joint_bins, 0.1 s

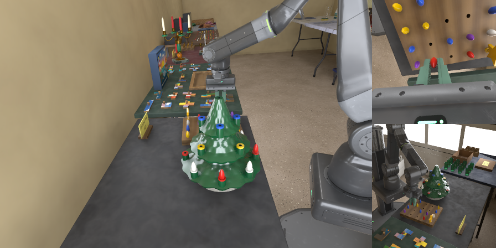R joints 6 30 84 0 65 -112, 532 -114 101, 0 0 -100, 96 28 0, 13. Torso joints 301. Base. Camera 300 649 478, 40 -77 -50, -90 -42 -9

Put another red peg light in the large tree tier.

119 123 130 128 132 136 0 128 128 128 128
